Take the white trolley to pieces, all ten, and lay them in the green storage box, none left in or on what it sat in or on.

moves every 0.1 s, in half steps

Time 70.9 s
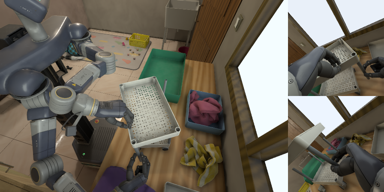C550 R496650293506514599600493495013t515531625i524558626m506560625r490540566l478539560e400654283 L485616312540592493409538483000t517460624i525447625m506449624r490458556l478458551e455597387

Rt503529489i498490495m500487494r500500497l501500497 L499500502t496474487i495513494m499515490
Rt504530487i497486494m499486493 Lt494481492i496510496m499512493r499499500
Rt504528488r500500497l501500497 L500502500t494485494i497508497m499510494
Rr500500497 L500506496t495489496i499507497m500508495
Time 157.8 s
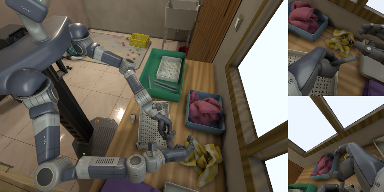C550 R542637309542528586590498457052t515512624i523579625m506579625r490540565l479539559e419637277 L528663319500565424409468473000t516453621i523446624m506447622r491460558l479460553e475632424

R483486479474490503500r500501501e504458482 L496484518504498502500i501502501e507486508
R475496482469488505500t500501500m501501500 L497472534509496504500t499504503i501503501m500501503
R475498484467486504500 L496454556514492507500t500501501m500502501
R476498484465486503500i501500500 L497450576520490509500t501492497i499504498m500503498r500500499l500499499
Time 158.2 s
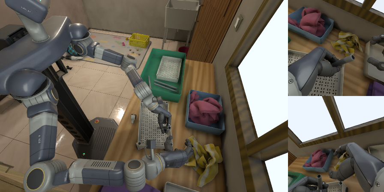C550 R537637304533549581594493467052t515513624i523580625m506580625r490540566l479539560e418628273 L527656328501571430412468466000t515459625i524448626m506447626r490460566l479461559e477628427

R476498486467488504500 L504462590523490511500t502482493i497508496m499506496r500500497l501500497e516468532
R476500486466488506500 L508478599525488512500t503477489i497510495m499508494e514470536
R476500486466486506500 L509488602527488513500t503481491r500500497l501499497e511476534
R476500486467486504500 L509492602527488513500t503482492i497511496m500508496r500500497l501500497e509478533
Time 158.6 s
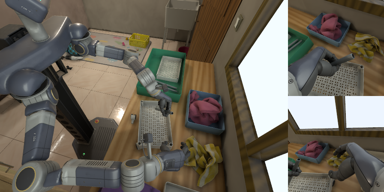C550 R532638300523570568597490479052t515513624i524580625m507580625r490540566l479539560e418620271 L530652350500583445418468452000t515454622i524449625m505449623r491460562l479460556e480622436

R476500484467486504500 L512494601525488512500i497511495e508480530
R476500486466486506500 L512494601525488512500t503484493r499500497l500500498e505482531
R476500486467488504500 L511492603525488512500r499500497l500500498e505478531
R476500486467488504500 L511494603526488510500t503483492i497510496e505478527
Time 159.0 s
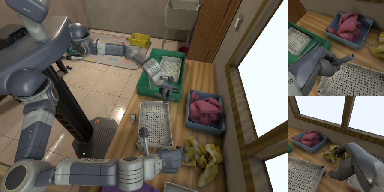C550 R527639296514586550599489491052t515513624i524580625m507580625r490540566l479539560e417612269 L533651373497592462426472438000t515454623i524449625m506449624r490460559l479461553e482618444

R476500486467488504500 L512496601526488510500r500499498l500499498e503480526
R478500490471488504500 L512496601525488512500e502482523
R483500494480492504500 L512494601525488512500e502478523
R490498498488496501500 L514494602525488512500m499508496r500499499l500499499
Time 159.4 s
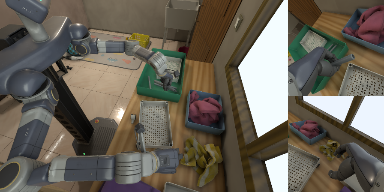C550 R523640293508594534600492500052t515513624i524580625m507580625r490540566l479539560e415607269 L536651396492598480435479427000t515454623i525449625m506449624r490459557l479460552e482614451

L512496601525488512500
L513502599525488512500r500499499
L516514596526486510500r500498499l500499500
L517532586526488510500e498500504
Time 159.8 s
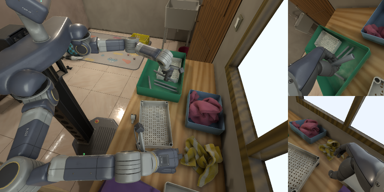C550 R522640293508594533600491501052t515513624i524580625m507580625r490540566l479539560e415606268 L540653418484599498444489418000t515454623i525449625m505449624r490458556l478458551e482612455

L517562568520490509500i496511495e500512496
L516582545514492507500t503484493r499499500
L511586528510496502500
L507580514506498501500
